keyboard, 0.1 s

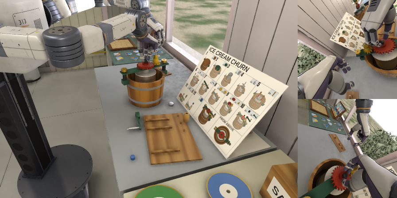R -18 345 911, 0 100 0, 46 0 89, 21, tips 15 29 124, 24 65 126, 7 65 125, -10 40 66, -21 39 59. L 31 329 1085, 0 100 0, -84 0 54, 34, tips 15 -22 124, 24 -71 125, 6 -71 126, -10 -40 66, -22 -39 59. Base. Camera 1341, 0 53 85, 100 0 0

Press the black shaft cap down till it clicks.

R> f1
